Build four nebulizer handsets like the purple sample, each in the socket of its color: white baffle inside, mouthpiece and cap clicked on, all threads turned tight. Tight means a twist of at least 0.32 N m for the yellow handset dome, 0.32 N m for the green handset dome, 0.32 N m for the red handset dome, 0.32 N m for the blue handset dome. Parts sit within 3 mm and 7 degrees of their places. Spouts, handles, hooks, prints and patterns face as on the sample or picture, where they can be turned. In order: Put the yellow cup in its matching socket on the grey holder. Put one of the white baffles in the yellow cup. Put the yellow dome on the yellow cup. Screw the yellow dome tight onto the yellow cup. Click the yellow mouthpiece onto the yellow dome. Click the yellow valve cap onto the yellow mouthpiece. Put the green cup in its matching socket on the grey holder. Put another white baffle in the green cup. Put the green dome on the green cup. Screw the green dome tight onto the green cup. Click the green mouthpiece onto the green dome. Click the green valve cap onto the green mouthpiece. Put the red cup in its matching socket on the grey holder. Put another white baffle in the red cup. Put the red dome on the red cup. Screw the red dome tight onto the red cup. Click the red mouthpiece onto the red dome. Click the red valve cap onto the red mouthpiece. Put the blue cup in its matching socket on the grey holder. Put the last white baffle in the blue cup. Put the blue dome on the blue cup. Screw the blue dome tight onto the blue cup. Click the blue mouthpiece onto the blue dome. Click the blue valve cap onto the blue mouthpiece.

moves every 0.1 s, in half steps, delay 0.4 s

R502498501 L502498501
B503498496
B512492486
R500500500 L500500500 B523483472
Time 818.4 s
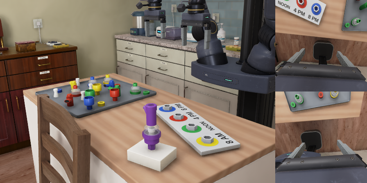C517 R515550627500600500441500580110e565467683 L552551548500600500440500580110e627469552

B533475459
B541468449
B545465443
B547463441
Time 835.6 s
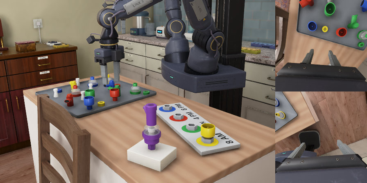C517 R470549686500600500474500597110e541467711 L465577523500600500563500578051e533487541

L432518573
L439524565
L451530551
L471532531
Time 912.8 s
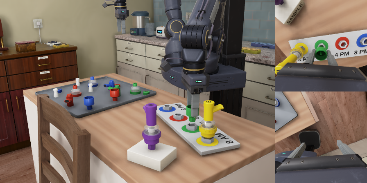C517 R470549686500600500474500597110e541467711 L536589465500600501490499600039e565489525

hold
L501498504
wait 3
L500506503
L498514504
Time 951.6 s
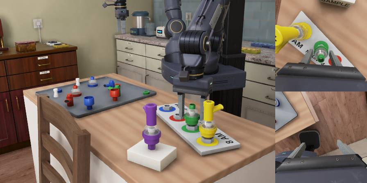C517 R470549686500600500474500597110e541467711 L536593466500600500413500549057e569491522

hold
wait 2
L503498500500500500496
hold
L501498502500500503496
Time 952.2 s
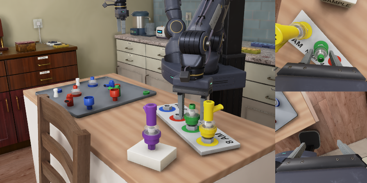C517 R470549686500600500474500597110e541467711 L536593466501600500413500549055e569491522

hold
L501498502500500500496
hold
hold
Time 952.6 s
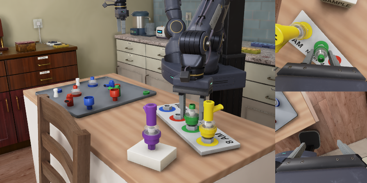C517 R470549686500600500474500597110e541467711 L536593466500600500413500549047e570491522

hold
L501500502
L501500502500512500500
L501500502500532500500
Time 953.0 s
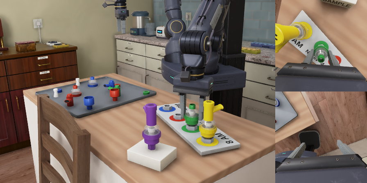C517 R470549686500600500474500597110e541467711 L536593466500600500413500549047e570491522

L501500502498550501500
L500500503498566501500
L500500503500574500500
L500500503500576500500e520510493
L500500503501572502500
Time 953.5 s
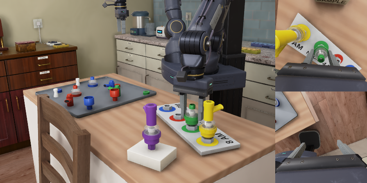C517 R470549686500600500474500597110e541467711 L536593466500600500425500567047e571491522

L500500503501560502500
L500500503500540500500
hold
L500498503501504502500
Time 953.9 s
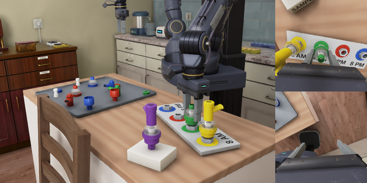C517 R470549686500600500474500597110e541467711 L536593466500600500473500596047e574493521

hold
hold
L501498504500534500500
L501498504500562500500
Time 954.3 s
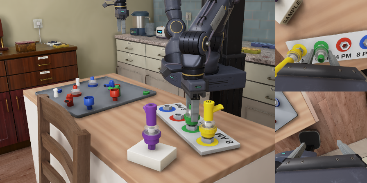C517 R470549686500600500474500597110e541467711 L536593466501600500491500600047e575493520

L501498504501546502500
L501498504501518502500
hold
hold
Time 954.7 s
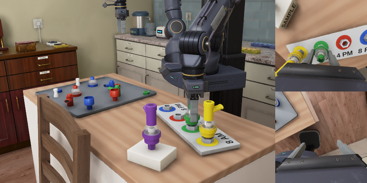C517 R470549686500600500474500597110e541467711 L536593466500600500518500598047e576494520

L501498504500536500500
L501498504500564500500
L501498504500548500500
L501498504500520500500
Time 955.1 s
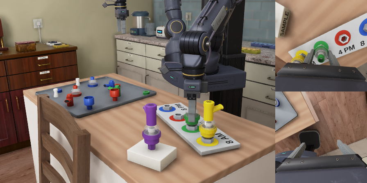C517 R470549686500600500474500597110e541467711 L536593466500600500521500598047e576494520

hold
hold
L501498504503476500500
L501498504501454502500
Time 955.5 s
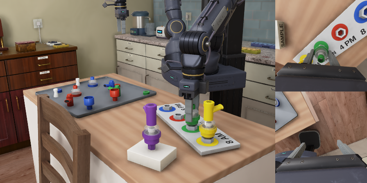C517 R470549686500600500474500597110e541467711 L536593466500600499549500587047e578494520

L502498503500464500500
hold
L501498502502496499500
hold
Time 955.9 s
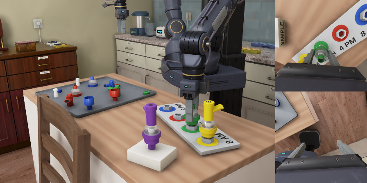C517 R470549686500600500474500597110e541467711 L536593466500600500534500594047e577494520

hold
L502498503500500500512
hold
hold
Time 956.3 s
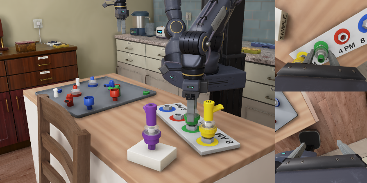C517 R470549686500600500474500597110e541467711 L536593466500600500528500596047e576494520

hold
hold
L501498502
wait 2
L501478502
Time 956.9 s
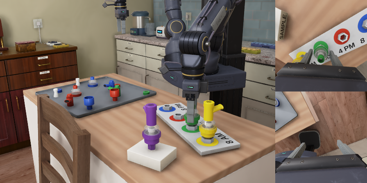C517 R470549686500600500474500597110e541467711 L536593466501600500528499596059e576494520

L500456503
L498432507
L492418516e510466530
L475424541498502501500
L460442567
L448464584500502500500
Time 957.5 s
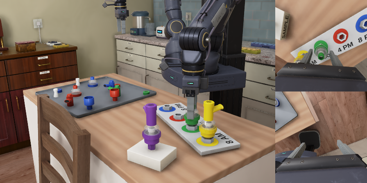C517 R470549686500600500474500597110e541467711 L536587466500600500528499596059e576490523

L440478590502504499500
L441490589503504500500
L441496591501504502500
L440500594500504500500
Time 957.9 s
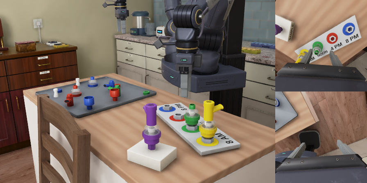C517 R470549686500600500474500597110e541467711 L529572477500600499529501596059e576481532

L441502591500506500500
L441504589
L442506590501504502500
L442508590501504502500e474510489
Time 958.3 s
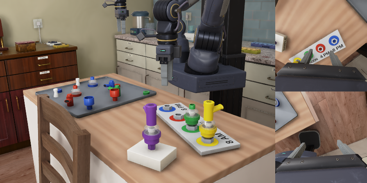C517 R470549686500600500474500597110e541467711 L515571496500600500532500595059e573478537

L441510591500504500500
L442512590500504500500
L442514590501506502500
L441516589501506502500
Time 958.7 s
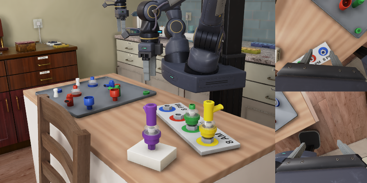C517 R470549686500600500474500597110e541467711 L502572516500600500535500594059e568478537

L443518587
L442524590500504500500
L444528586500504500500
L452534573501504502500e430534500
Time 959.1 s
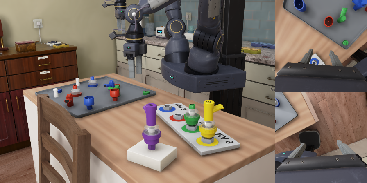C517 R470549686500600500474500597110e541467711 L489575536500600500539500592059e557482534

L461538561
L476538538500502500500
L489530518500502500500
L498516507
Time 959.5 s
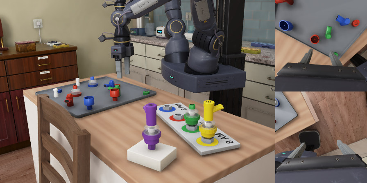C517 R470549686500600500474500597110e541467711 L476581555500600500541500591059e541488535

hold
hold
hold
hold
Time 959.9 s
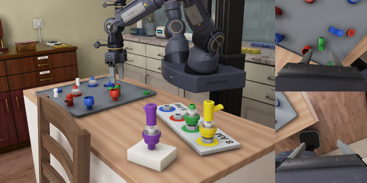C517 R470549686500600500474500597110e541467711 L471589562500600500543500590059e534492535

hold
L503500498
hold
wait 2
L502498499500500500480
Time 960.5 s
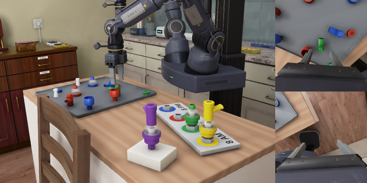C517 R470549686500600500474500597110e541467711 L471589562500600500543500590059e534492535

hold
hold
L501498502
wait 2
L501512502500498500500
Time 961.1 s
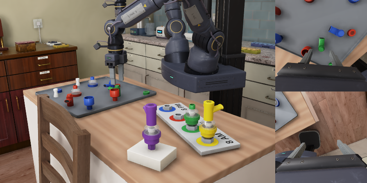C517 R470549686500600500474500597110e541467711 L471589562500600500543500590047e534492535

L498538501500494500500
L497550502500494500500
L498544501
L501528502
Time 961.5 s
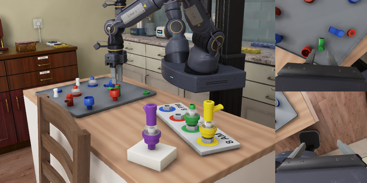C517 R470549686500600500474500597110e541467711 L471590562500600500542500591039e533492535

L503510500
hold
hold
hold
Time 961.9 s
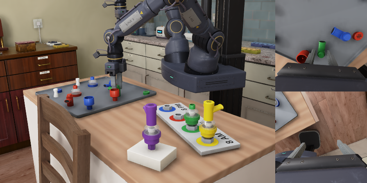C517 R470549686500600500474500597110e541467711 L470599562500600500540500592039e529496534

L503498500500498500479
hold
hold
hold
L500500500
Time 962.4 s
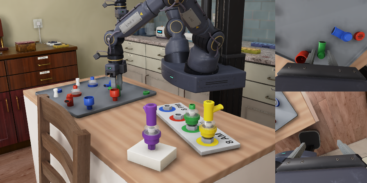C517 R470549686500600500474500597110e541467711 L471600562500600500539500592039e529496534

hold
hold
hold
L503500500501500502490
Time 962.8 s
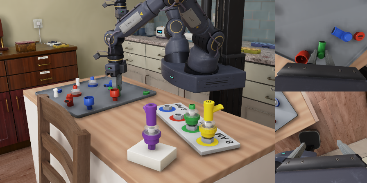C517 R470549686500600500474500597110e541467711 L471600562500600500539500592025e529496534

hold
hold
hold
hold
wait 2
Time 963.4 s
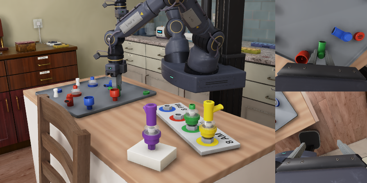C517 R470549686500600500474500597110e541467711 L471599562500600500539500592024e529496534

L503488500
L503472500
L500450500
L502434499
L509430488500494500500e536474501
L519432476499484498500
L529442459500472500500
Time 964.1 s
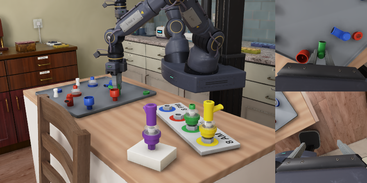C517 R470549686500600500474500597110e541467711 L471595562500600500539500592024e532493535

L538454447500460500500
L543464438500444500500
L547470435500432500500
L548476434500424500500
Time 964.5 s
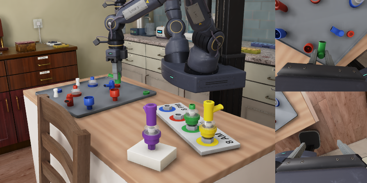C517 R470549686500600500474500597110e541467711 L473581558500600500531500595024e542486536

L548480434500418500500
L549482431502414499500
L547484435500418497500
L547486433499418498500
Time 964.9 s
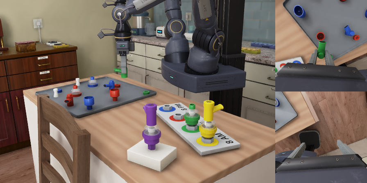C517 R470549686500600500474500597110e541467711 L482573545499600500487500599024e554479538

L547486433500418500500
L549488431500418500500e528494504
L549490431499416498500
L549490431500416500500
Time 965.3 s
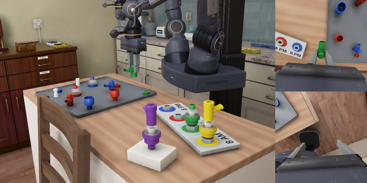C517 R470549686500600500474500597110e541467711 L493570530500600500429500571024e562475542

L548490434498418501500
L548492434497418500500
L547494433499416498500
L549494431500416500500
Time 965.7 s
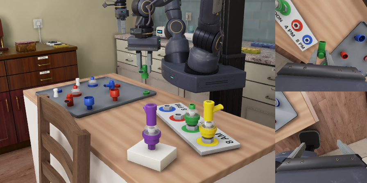C517 R470549686500600500474500597110e541467711 L503567514500600501401500514024e567474543

L551496432500416500500
L550496433500416500500
L547498433500416500500
L548502434498416501500
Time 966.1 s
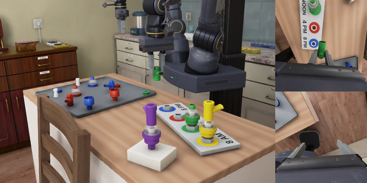C517 R470549686500600500474500597110e541467711 L513566499500600500412500453024e569474543

L548504434498420501500
L547508435500426500500e496520471
L543514441500432500500
L537522450499442498500
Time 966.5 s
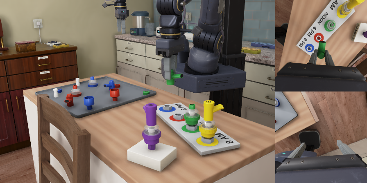C517 R470549686500600500474500597110e541467711 L524566484500600501459501409024e568476540

L528526464499456498500
L517524480499472498500
L507518492498484501500
L503510500
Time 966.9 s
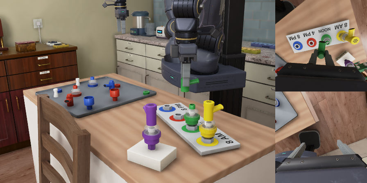C517 R470549686500600500474500597110e541467711 L533569470500600501513501401024e566481534

hold
hold
hold
hold
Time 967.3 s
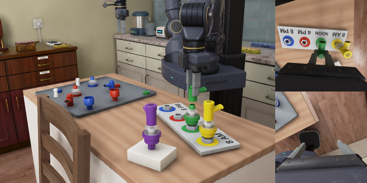C517 R470549686500600500474500597110e541467711 L536574466500600500532500405024e565483531

hold
hold
L501498504
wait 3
L501504502500496500500
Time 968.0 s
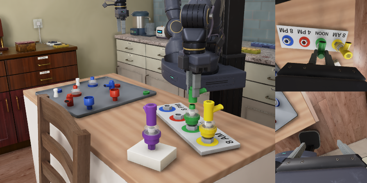C517 R470549686500600500474500597110e541467711 L536574466500600500532500405024e565483531

L500512500500494500500
L501518502
L501520502
L501520502
L502522503
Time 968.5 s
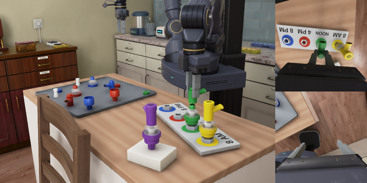C517 R470549686500600500474500597110e541467711 L536575466500600500534500406024e564483531

L502522503
L503522500
hold
hold
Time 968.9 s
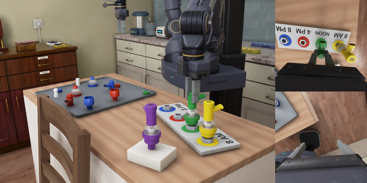C517 R470549686500600500474500597110e541467711 L536579466500600500534500406024e564484530

L501520502
hold
L501522502
L503526500
L503530500
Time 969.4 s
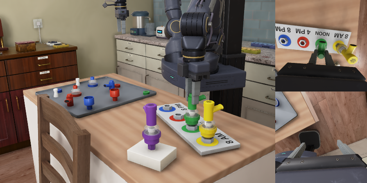C517 R470550687500600500474500597110e541467711 L536580466500600500534500406024e563485529

L501536502
L501540502
L503530500
L503518500
L503512500
L502506503
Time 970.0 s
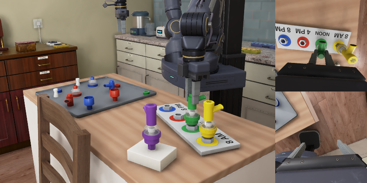C517 R470549687500600500474500597110e541467711 L536580466500600499534499406024e563485529

L502504503
hold
hold
L501504502500500500512
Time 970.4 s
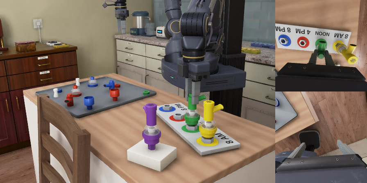C517 R470549686500600500474500597110e541467711 L536580466500600500534500406024e563484530

hold
hold
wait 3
L504498502
hold
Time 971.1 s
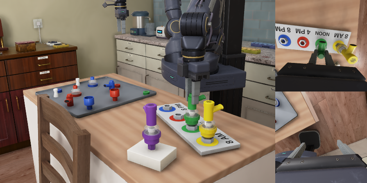C517 R470549686500600500474500597110e541467711 L536580466500600500534500406029e563484530

hold
hold
L501478502
L501456504
